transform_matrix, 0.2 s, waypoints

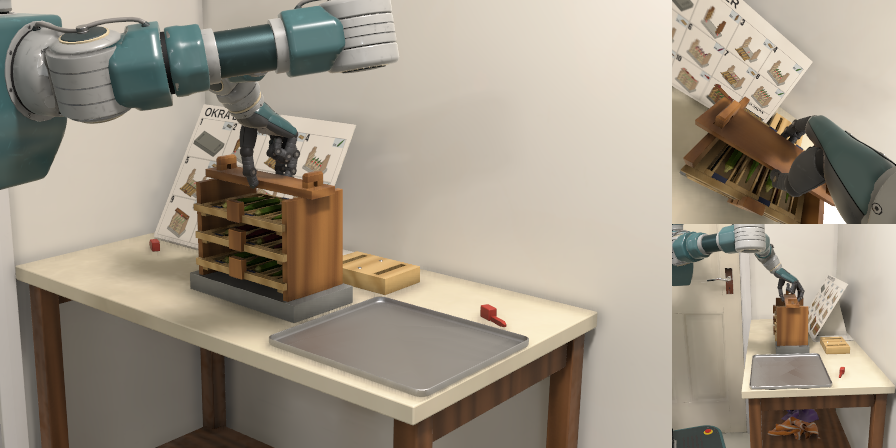R 497 -152 989, -1 3 -100, 96 -27 -1, 50, tips 15 24 124, 23 89 126, 6 88 125, -10 43 56, -22 42 51. Base. Camera -942 -1022 1342, 86 44 -25, 46 -89 0
matrix: 0.271 0.963 -0.006 0.497 0.962 -0.270 0.032 -0.152 0.029 -0.015 -0.999 0.989; gripper: 0.050; thumb: 0.015 0.024 0.124; index: 0.023 0.089 0.126; middle: 0.006 0.088 0.125; ring: -0.010 0.043 0.056; little: -0.022 0.042 0.051
base: 0.000 0.000 0.000

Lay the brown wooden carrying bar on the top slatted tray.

matrix: 0.271 0.963 -0.008 0.497 0.962 -0.270 0.032 -0.151 0.029 -0.016 -0.999 0.989; gripper: 0.054; thumb: 0.015 0.022 0.124; index: 0.023 0.091 0.126; middle: 0.006 0.091 0.125; ring: -0.011 0.043 0.056
